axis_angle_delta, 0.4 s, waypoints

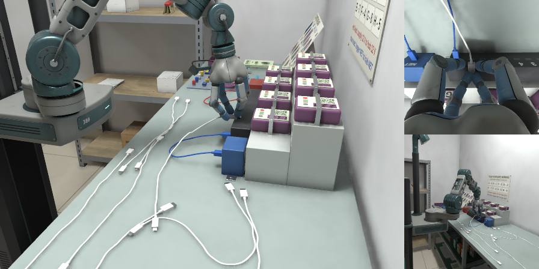R 568 129 897, 20 1 -98, 67 73 14, 23, tips 0 -31 158, 24 0 158, 0 11 157, -9 0 157. Base. Camera 743 -795 1276, -26 86 -44, 96 28 -1

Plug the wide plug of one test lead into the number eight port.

position: -0.4 0.0 -0.3; rotation: 0.05 -1.00 0.00 15.8; gripper: 0.7; thumb: 0.0 0.1 0.0; index: 0.4 0.0 0.0; middle: 0.0 -1.0 -0.6; ring: 1.0 0.0 -0.6
base: 0.0 0.0 0.0
